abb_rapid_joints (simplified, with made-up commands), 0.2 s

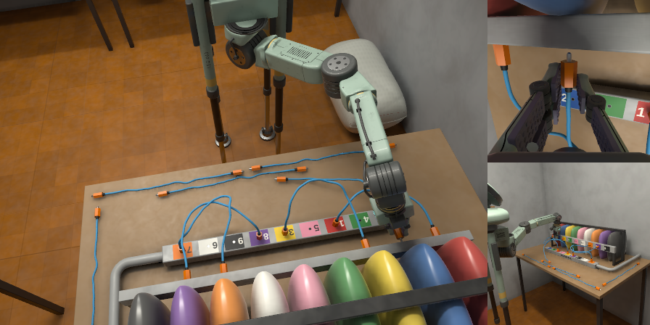R joints -44 105 92 52 -83 -93 -6, 886 278 152, 11 33 -94, 2 -94 -33, 17. Torso joints 599. Base. Camera 1200 -120 1078, -53 4 -85, 16 99 -5
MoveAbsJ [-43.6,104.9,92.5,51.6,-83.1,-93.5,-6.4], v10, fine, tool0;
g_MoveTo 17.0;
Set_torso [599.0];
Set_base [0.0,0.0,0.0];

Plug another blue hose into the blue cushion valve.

MoveAbsJ [-42.3,104.7,92.7,49.3,-82.6,-93.3,-5.4], v50, fine, tool0;
g_MoveTo 0.4;
